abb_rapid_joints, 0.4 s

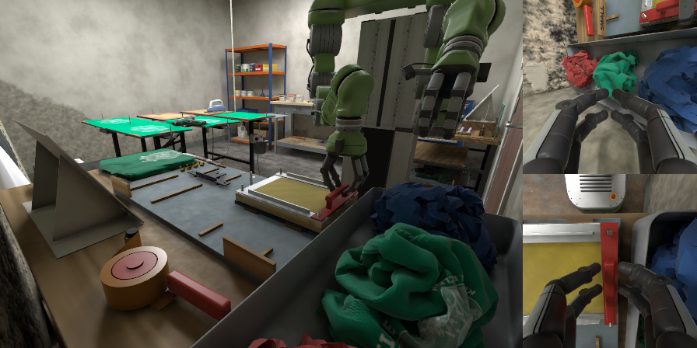R joints -36 13 34 67 118 152 62, 464 90 99, -1 1 -100, -2 100 1, 23, tips 18 -20 146, 18 19 147, -18 19 147, -18 -20 147. L joints 15 -18 60 101 142 131 124, 533 274 281, 64 0 -77, -77 0 -64, 3, tips 18 10 147, 18 -9 147, -18 -9 147, -18 9 147. Torso joints 745. Base. Camera 1073 334 356, -71 -62 -33, -65 76 -1
T_ROB_R: MoveAbsJ [-36.3,13.2,33.5,67.5,117.6,152.0,62.4], vmax, fine, tool0;
T_ROB_R: g_MoveTo 22.9;
T_ROB_R: Set_thumb [18.4,-19.6,146.4];
T_ROB_R: Set_index [18.4,19.3,146.7];
T_ROB_R: Set_middle [-18.4,19.0,146.9];
T_ROB_R: Set_ring [-18.4,-19.6,146.9];
T_ROB_L: MoveAbsJ [14.7,-18.2,60.4,100.9,142.2,130.8,123.6], vmax, fine, tool0;
T_ROB_L: g_MoveTo 3.3;
T_ROB_L: Set_thumb [18.4,9.9,146.8];
T_ROB_L: Set_index [18.4,-9.4,146.5];
T_ROB_L: Set_middle [-18.4,-9.5,146.5];
T_ROB_L: Set_ring [-18.4,9.2,146.9];
Set_torso [745.2];
Set_base [0.0,0.0,0.0];

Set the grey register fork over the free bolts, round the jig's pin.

T_ROB_R: MoveAbsJ [-36.3,12.7,35.8,66.4,115.8,154.1,60.6], vmax, fine, tool0;
T_ROB_R: g_MoveTo 28.0;
T_ROB_R: Set_thumb [18.4,-22.5,146.4];
T_ROB_R: Set_index [18.4,22.0,146.7];
T_ROB_R: Set_middle [-18.4,21.6,146.9];
T_ROB_R: Set_ring [-18.4,-22.7,146.9];
T_ROB_L: Set_thumb [18.4,10.0,146.1];
T_ROB_L: Set_index [18.4,-9.5,146.2];
T_ROB_L: Set_middle [-18.4,-9.4,146.5];
T_ROB_L: Set_ring [-18.4,10.0,146.6];
